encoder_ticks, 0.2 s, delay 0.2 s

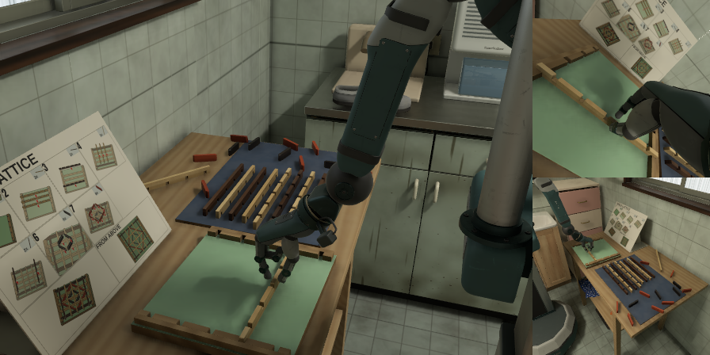R joints -90 47 120 -26 2, 43 506 52, -2 2 -100, 2 100 2, 3, tips 15 33 124, 16 60 126, 7 42 71. Torso joints 694. Base. Camera -728 248 662, 84 30 -45, 34 -94 1
1023,2585,3416,1757,2067,3,15,33,124,16,60,126,7,42,71,694,0,0,2048

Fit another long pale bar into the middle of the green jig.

1025,2566,3337,1842,2011,3,15,34,124,16,60,126,7,43,74,694,0,0,2048
